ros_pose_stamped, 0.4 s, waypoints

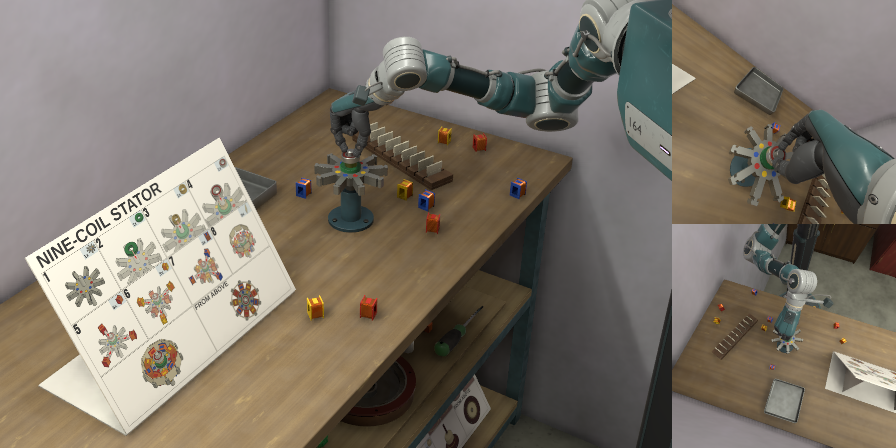R 392 -475 962, 1 -1 -100, 57 -82 1, 5, tips 15 31 124, 16 59 125, 6 44 72, -10 40 64, -21 39 57. Base. Camera 895 1049 1858, -25 -80 -55, -95 30 -1
pose: {position: {x: 0.3924, y: -0.4746, z: 0.9618}, orientation: {x: 0.954, y: 0.299, z: 0.002, w: 0.005}}
gripper: {position: 0.0051}
thumb: {thumb_x: 0.0150, thumb_y: 0.0314, thumb_z: 0.1240}
index: {index_x: 0.0158, index_y: 0.0593, index_z: 0.1246}
middle: {middle_x: 0.0063, middle_y: 0.0438, middle_z: 0.0716}
ring: {ring_x: -0.0100, ring_y: 0.0398, ring_z: 0.0635}
little: {little_x: -0.0214, little_y: 0.0391, little_z: 0.0573}
base: {forward: 0.0000, left: 0.0000, turn_left: 0.000}

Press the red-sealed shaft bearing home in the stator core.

pose: {position: {x: 0.3898, y: -0.4728, z: 0.9441}, orientation: {x: 0.954, y: 0.299, z: -0.001, w: -0.003}}
gripper: {position: 0.0000}
thumb: {thumb_x: 0.0162, thumb_y: 0.0380, thumb_z: 0.1221}
index: {index_x: 0.0171, index_y: 0.0525, index_z: 0.1229}
middle: {middle_x: 0.0064, middle_y: 0.0439, middle_z: 0.0664}
ring: {ring_x: -0.0099, ring_y: 0.0408, ring_z: 0.0582}
little: {little_x: -0.0210, little_y: 0.0400, little_z: 0.0530}
